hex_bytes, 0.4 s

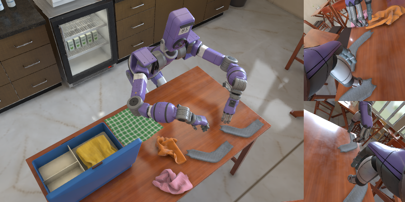R 323 1336 920, 11 99 2, 97 -11 21, 23, tips 15 29 124, 21 66 125, 4 68 125, -12 68 121. L 495 1342 1013, 2 100 4, 39 -4 92, 47, tips 15 -18 124, 21 -78 126, 4 -82 126, -13 -82 121. Base. Camera 1486, 3 77 64, 100 -3 0

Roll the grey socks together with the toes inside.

68F7248DD8537F0A5BBC180080080080080080080080080080080080070261688588881F4F4B1E7FF7E7802800863802800876801800867801800800800
